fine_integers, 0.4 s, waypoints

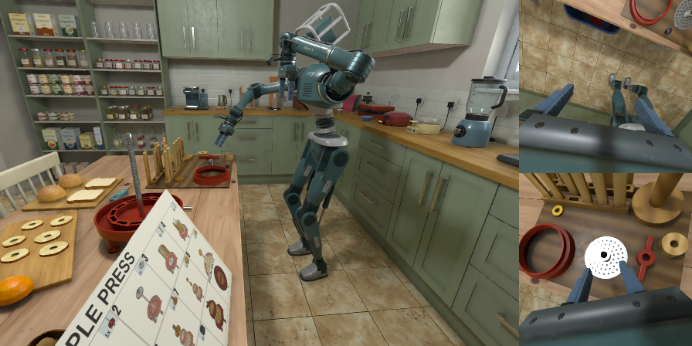R 602 -58 131, 53 19 -83, 31 -95 -3, 49. L 328 307 420, 0 0 -100, 0 -100 0, 110. Base. Camera 676 1368 490, -21 -91 -35, -98 21 2
60210,-5756,13092,-28647,-4394,-8712,4865,32832,30680,41970,31412,-19,29,11000,0,0,0

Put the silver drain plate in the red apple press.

64763,-3019,7027,-27736,-5167,-10416,4865,32863,30661,41970,31413,-5,5,11000,-1,2,0
